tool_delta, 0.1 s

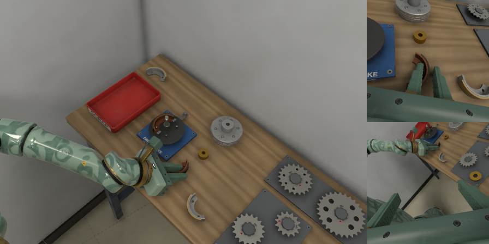R 99 592 55, -35 62 71, 93 29 21, 110. L 14 833 426, 72 62 32, 44 -4 -90, 19. Camera 1673, 2 82 58, 100 -3 0

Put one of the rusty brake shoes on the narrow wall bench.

R500500500 L504500497500500499500
